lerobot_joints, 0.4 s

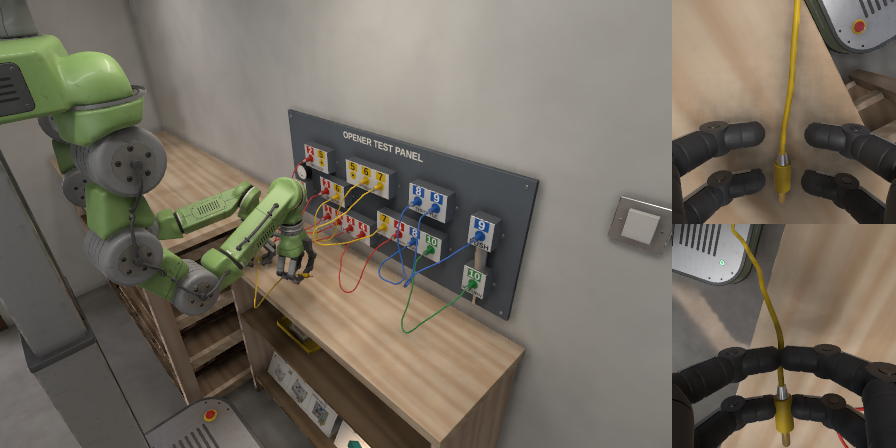R joints -7 -16 36 94 115 154 102, 418 -155 117, 0 0 -100, 94 35 0, 0, tips 19 -9 130, 18 5 131, -18 11 129, -18 -12 129. L joints -12 -6 20 83 139 120 119, 439 120 8, -1 1 -100, -85 53 1, 25, tips 19 20 131, 18 -20 131, -18 -20 131, -18 20 131. Torso joints 773. Base. Camera -50 -914 805, 54 67 -51, 76 -65 -6
{"right_j1.pos": -7.3, "right_j2.pos": -15.8, "right_j3.pos": 36.5, "right_j4.pos": 94.2, "right_j5.pos": 114.8, "right_j6.pos": 153.8, "right_j7.pos": 101.9, "right_grip.pos": 0, "right_thumb_x.pos": 18.6, "right_thumb_y.pos": -8.5, "right_thumb_z.pos": 130.4, "right_index_x.pos": 18.4, "right_index_y.pos": 4.7, "right_index_z.pos": 131.1, "right_middle_x.pos": -18.4, "right_middle_y.pos": 10.7, "right_middle_z.pos": 129.2, "right_ring_x.pos": -18.4, "right_ring_y.pos": -12.3, "right_ring_z.pos": 129.4, "left_j1.pos": -12.4, "left_j2.pos": -5.9, "left_j3.pos": 20.4, "left_j4.pos": 82.6, "left_j5.pos": 138.6, "left_j6.pos": 120.5, "left_j7.pos": 119.2, "left_grip.pos": 19, "left_thumb_x.pos": 18.6, "left_thumb_y.pos": 20.3, "left_thumb_z.pos": 130.9, "left_index_x.pos": 18.4, "left_index_y.pos": -20.2, "left_index_z.pos": 130.7, "left_middle_x.pos": -18.4, "left_middle_y.pos": -20.2, "left_middle_z.pos": 130.7, "left_ring_x.pos": -18.4, "left_ring_y.pos": 20.2, "left_ring_z.pos": 130.5, "t1.pos": 773.3, "forward.pos": 0.0, "left.pos": 0.0, "turn_left.pos": 0.0}

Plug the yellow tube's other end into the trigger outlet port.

{"right_j1.pos": -7.3, "right_j2.pos": -15.8, "right_j3.pos": 36.5, "right_j4.pos": 94.2, "right_j5.pos": 114.8, "right_j6.pos": 153.9, "right_j7.pos": 101.9, "right_grip.pos": 0, "right_thumb_x.pos": 18.6, "right_thumb_y.pos": 1.2, "right_thumb_z.pos": 123.9, "right_index_x.pos": 18.4, "right_index_y.pos": -9.9, "right_index_z.pos": 120.5, "right_middle_x.pos": -18.4, "right_middle_y.pos": -2.5, "right_middle_z.pos": 122.0, "right_ring_x.pos": -18.4, "right_ring_y.pos": 1.4, "right_ring_z.pos": 122.1, "left_j1.pos": -12.3, "left_j2.pos": -5.2, "left_j3.pos": 18.9, "left_j4.pos": 81.6, "left_j5.pos": 140.3, "left_j6.pos": 117.4, "left_j7.pos": 120.9, "left_grip.pos": 20, "left_thumb_x.pos": 18.6, "left_thumb_y.pos": 20.4, "left_thumb_z.pos": 130.8, "left_index_x.pos": 18.4, "left_index_y.pos": -20.1, "left_index_z.pos": 130.6, "left_middle_x.pos": -18.4, "left_middle_y.pos": -20.3, "left_middle_z.pos": 130.7, "left_ring_x.pos": -18.4, "left_ring_y.pos": 20.1, "left_ring_z.pos": 130.4, "t1.pos": 773.3, "forward.pos": 0.0, "left.pos": 0.0, "turn_left.pos": 0.0}
